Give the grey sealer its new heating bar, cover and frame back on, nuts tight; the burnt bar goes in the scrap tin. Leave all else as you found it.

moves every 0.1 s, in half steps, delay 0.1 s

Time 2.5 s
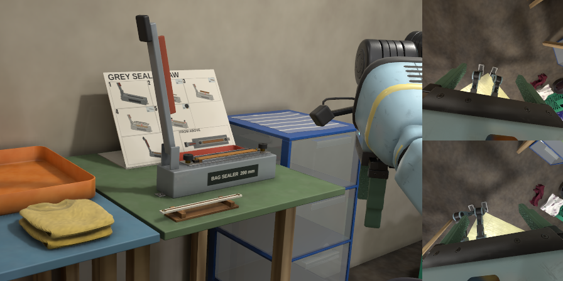C513 R613567512500600501520499598110e682513545 L566571431501600500519500598110e572548361

hold
R500496500 L500496500
R500488500e504488498 L500488500e503488501
R502476499e504474495 L502476499e504476500
R502466499e504462495 L502466499e506466499
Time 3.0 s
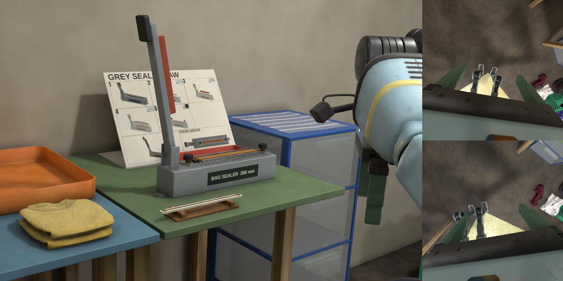C513 R613564512500600501520499598110e683510545 L566568431501600500519500598110e573546361

R500458500e504456495 L500458500e507458501
R500452500501500502500e505452493 L500448500501500502500e508452503
R500448500e505452493 L500448500e508452503
R500454500e504454494 L500454500e507454501
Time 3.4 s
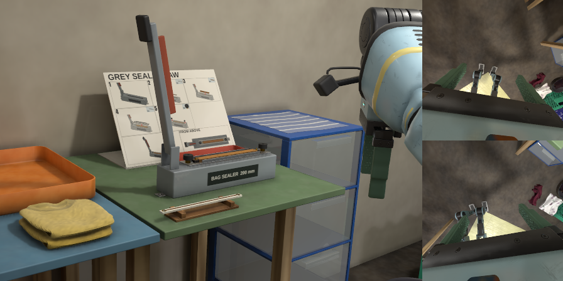C513 R613554512499600501520499598110e684500543 L566557431500600500519500598110e574536362

R500460500e502456495 L500460500e507458501
R500460500e502458495 L500460500e507458501
R500460500e503458496 L500460500e507458501
R500460500e503458496 L500458500e507458501
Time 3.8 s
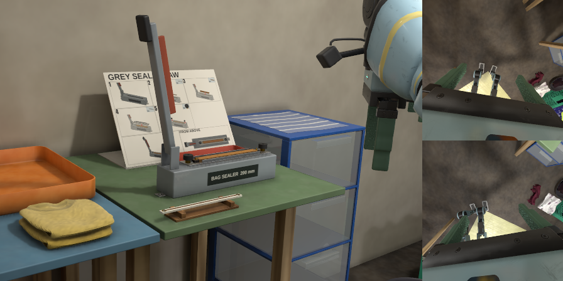C513 R613545512500600501520499598110e684491542 L566548431500600500519500598110e576526362

R500460500e503458496 L500460500e507458501
R500458500e503456496 L500460500e507458501
R500458500e502454495 L500458500e509454500
R500458500e504454494 L500456500e509454500
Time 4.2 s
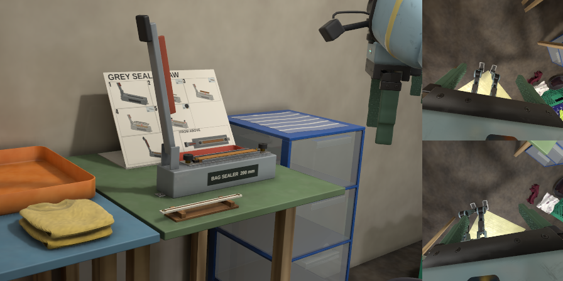C513 R613535512499600501520499598110e685481541 L566538431500600500519500598110e578516362

R500462500e503456496 L500460500e509458500
R500460500e503454496 L500460500e509456500
R500456500e504450495 L500458500e511452499
R500456500e504448494 L502456499e513450498
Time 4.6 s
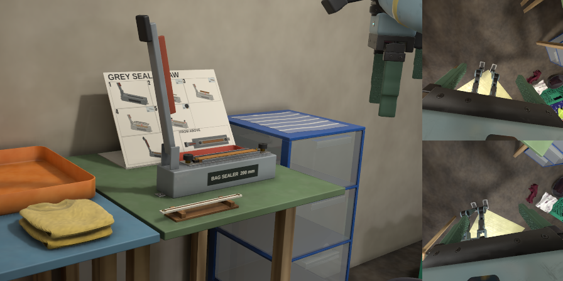C513 R613526512500600501520499598110e685471540 L566529431500600500519500598110e580506362

R500458500e504448494 L500458500e513450500
R499462498e504450494 L500462500e515452499
R497470499e502452495 L498472501e515458499
R498480501e498458496 L498482501e515466499
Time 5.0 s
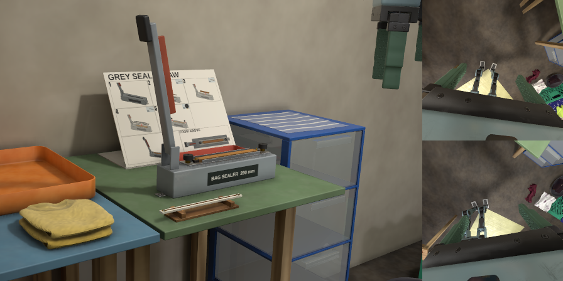C513 R613518512500600501520499598110e685459538 L566521431500600500519500598110e583496362

R498492501499500498500e497476499 L498496501499500498500
R498502501 L498504501
hold
hold
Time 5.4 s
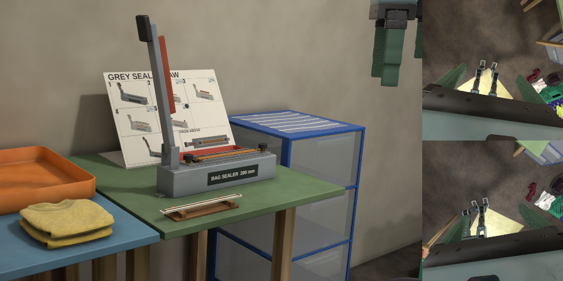C513 R613518512501600501520499598110e684457538 L565521431501600499519500598110e584495362

hold
hold
B502500500
B508498501
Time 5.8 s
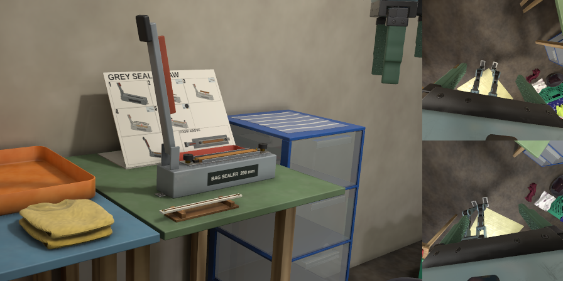C513 R613517512500600501520499598110e684457538 L566521431501600500519500598110e584494362

B516496501
B525495502
B534493502
B541492503
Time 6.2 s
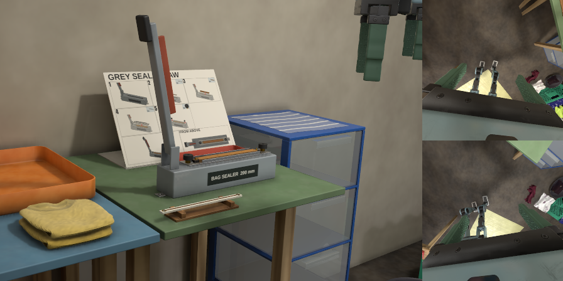C513 R603517516500600501520499598110e674457542 L556520435501600500519500598110e575494365

B547490503
B553489503
B558488504
B562488504
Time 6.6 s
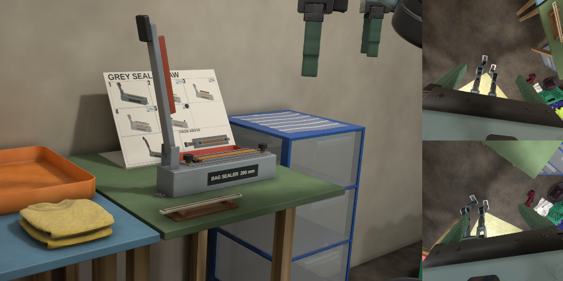C513 R581517524500600501519499598110e652456551 L535520442501600500518500598110e554494373

B566487505
B568486505
B568486505
B567486504
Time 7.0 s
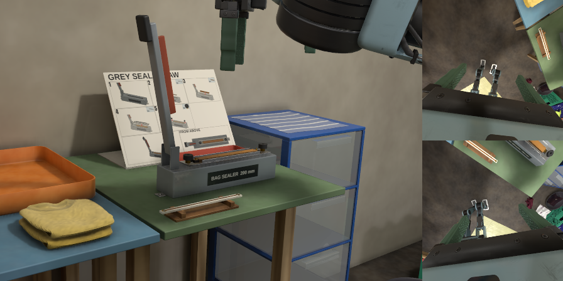C513 R551517534500600501517499599110e622456562 L506521452501600500516500599110e526494383

B566486504
B564487504
B561488504
B556489504
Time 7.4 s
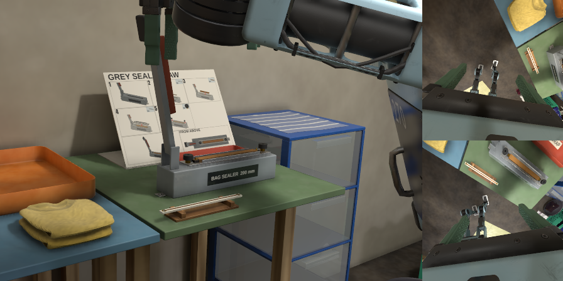C513 R522517543501600501516499599110e593456573 L479521461501600500515500599110e500494392

B551490504
B544491503
B537492502
B529494502
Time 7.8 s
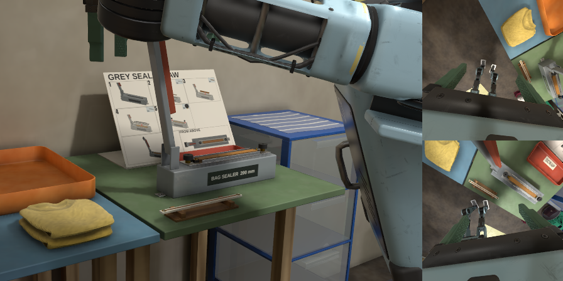C513 R502517550501600501515499599110e573456580 L459521466501600500514500599110e482494398

B521496502
B513497501
hold
hold
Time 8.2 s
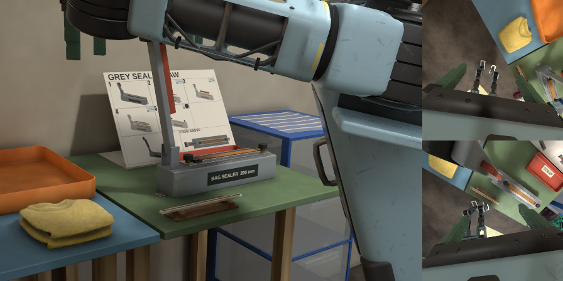C513 R496517552501600501515499599110e567456582 L453521468501600500514500599110e476494400

hold
hold
hold
hold
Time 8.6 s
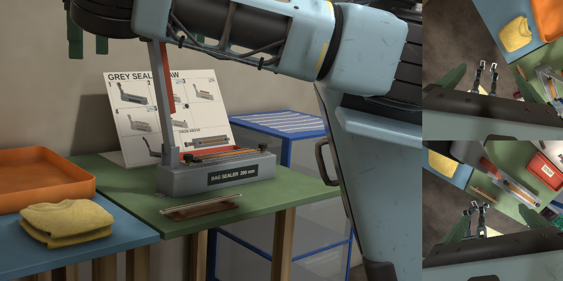C513 R497517551500600501515499599110e567456582 L454521468501600500514500599110e476494400

hold
hold
R508510512500514500460
R517524525500532500460
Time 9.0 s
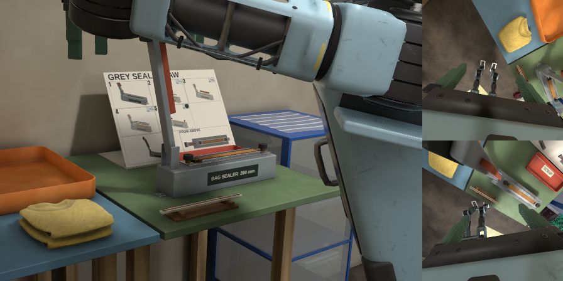C513 R497518552500600501519499598106e568457582 L454521468501600500514500599110e476494400

R528538542500550500460
R537550555500564500460
R541556562500572500465
R542558564500576500500
